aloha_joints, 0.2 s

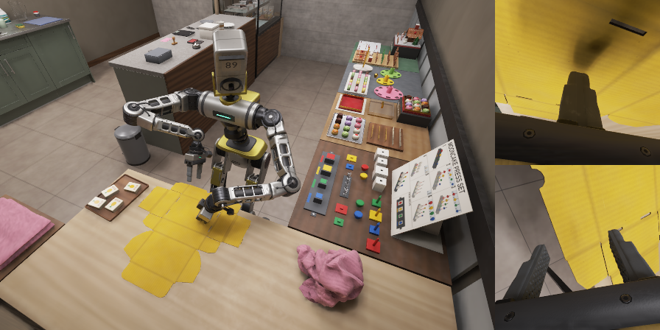R joints 100 24 -116 142 46 -80 35, 325 -57 914, 52 12 -84, 85 -1 53, 66. L joints 53 36 -56 95 78 -73 146, 485 79 881, 11 -53 -84, 98 18 2, 0. Torso joints 401. Base. Camera 943 540 1780, -65 -32 -69, -45 89 0
[0.919, 0.634, -0.979, 1.659, 1.365, -1.269, 2.549, 0.00, 1.748, 0.422, -2.029, 2.487, 0.803, -1.404, 0.619, 0.60, 0.401, 0.000, 0.000, 0.000]

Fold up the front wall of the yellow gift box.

[0.924, 0.512, -0.961, 1.506, 1.442, -1.273, 2.576, 0.00, 1.684, 0.153, -2.009, 2.417, 0.817, -1.619, 0.755, 0.60, 0.402, 0.000, 0.000, 0.000]
